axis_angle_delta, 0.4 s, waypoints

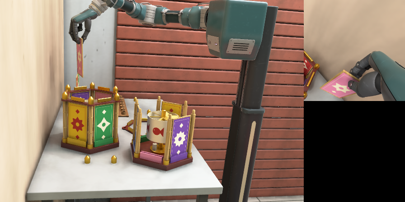R 642 -123 379, 7 -1 -100, 95 31 7, 0, tips 15 39 124, 23 53 126, 7 54 125, -10 42 56, -22 41 51. Base. Camera 547 1199 514, -16 -95 -28, -99 15 7

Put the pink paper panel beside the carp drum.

position: -6.7 15.3 3.3; rotation: -0.07 0.07 1.00 12.7; thumb: 0.1 1.4 -0.5; index: -0.2 -0.8 -0.3; middle: -0.1 -0.7 -0.3; ring: 0.0 0.0 0.1; little: 0.1 -0.1 0.1
base: 0.0 0.0 0.0
